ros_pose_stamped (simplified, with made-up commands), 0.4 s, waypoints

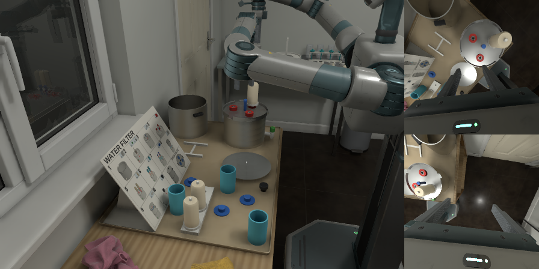R 526 -470 404, 0 0 -100, 0 -100 0, 128. L 532 -95 316, 1 0 -100, -69 -72 0, 66. Base. Camera 362 1202 790, 24 -84 -48, -97 -25 -3
right_pose: {position: {x: 0.5256, y: -0.4701, z: 0.4044}, orientation: {x: -1.000, y: 0.000, z: 0.001, w: 0.001}}
right_gripper: {position: 0.1280}
left_pose: {position: {x: 0.5322, y: -0.0950, z: 0.3159}, orientation: {x: 0.928, y: -0.372, z: 0.004, w: 0.001}}
left_gripper: {position: 0.0657}
base: {forward: 0.0000, left: 0.0000, turn_left: 0.000}

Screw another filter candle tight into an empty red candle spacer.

right_pose: {position: {x: 0.5253, y: -0.4709, z: 0.4043}, orientation: {x: -1.000, y: 0.000, z: 0.001, w: 0.000}}
left_pose: {position: {x: 0.5536, y: 0.0213, z: 0.2847}, orientation: {x: 0.993, y: -0.119, z: 0.003, w: 0.000}}
base: {forward: -0.0001, left: 0.0000, turn_left: 0.000}
